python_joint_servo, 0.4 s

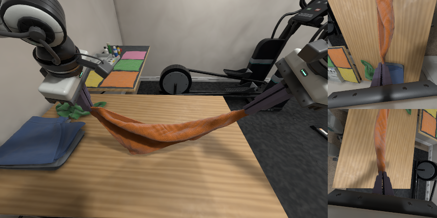R joints 103 74 -79 120 -78 86 -43, 430 -269 1088, 30 25 -92, 95 -3 30, 3. L joints 138 42 -122 118 -80 85 -23, 445 245 1087, 29 25 -92, -96 2 -30, 3. Torso joints 374. Base. Head 0 43. Camera 153 0 1348, 73 0 -68, 0 -100 0
right.servo_j([1.799, 1.290, -1.376, 2.086, -1.358, 1.497, -0.744])
right.gripper.move(0.003)
left.servo_j([2.416, 0.730, -2.121, 2.057, -1.388, 1.486, -0.405])
left.gripper.move(0.003)
torso.move(0.374)
base.move(0.000, 0.000, 0.000)
head.move(-0.001, 0.752)

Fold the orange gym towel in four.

right.servo_j([1.755, 1.184, -1.467, 1.909, -1.406, 1.427, -0.832])
right.gripper.move(0.006)
left.servo_j([2.283, 0.657, -2.144, 1.882, -1.441, 1.425, -0.485])
left.gripper.move(0.000)
